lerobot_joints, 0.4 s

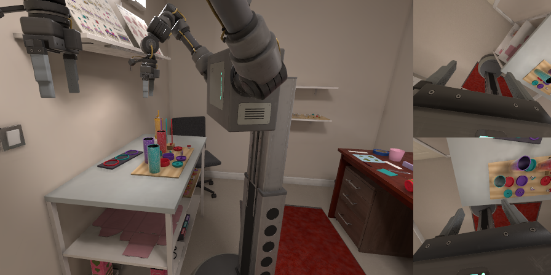R joints 146 25 -123 131 -55 29 -157, 407 -190 1296, 8 -1 -100, -20 -98 0, 84. L joints 139 28 -133 88 -78 42 138, 548 320 1348, 0 0 -100, 0 -100 0, 110. Torso joints 899. Base. Camera 347 811 1380, -20 -94 -28, -98 21 2
{"right_j1.pos": 145.6, "right_j2.pos": 25.2, "right_j3.pos": -122.7, "right_j4.pos": 131.2, "right_j5.pos": -55.2, "right_j6.pos": 29.3, "right_j7.pos": -157.1, "right_grip.pos": 76, "left_j1.pos": 138.9, "left_j2.pos": 27.9, "left_j3.pos": -132.6, "left_j4.pos": 87.8, "left_j5.pos": -77.5, "left_j6.pos": 42.4, "left_j7.pos": 138.2, "left_grip.pos": 100, "t1.pos": 898.8, "forward.pos": 0.0, "left.pos": 0.0, "turn_left.pos": 0.0}

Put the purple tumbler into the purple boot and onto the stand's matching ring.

{"right_j1.pos": 132.1, "right_j2.pos": 35.1, "right_j3.pos": -126.2, "right_j4.pos": 135.3, "right_j5.pos": -64.9, "right_j6.pos": 7.6, "right_j7.pos": -152.7, "right_grip.pos": 76, "left_j1.pos": 138.9, "left_j2.pos": 27.9, "left_j3.pos": -132.6, "left_j4.pos": 87.9, "left_j5.pos": -77.5, "left_j6.pos": 42.3, "left_j7.pos": 138.3, "left_grip.pos": 100, "t1.pos": 899.3, "forward.pos": 0.0, "left.pos": 0.0, "turn_left.pos": 0.0}
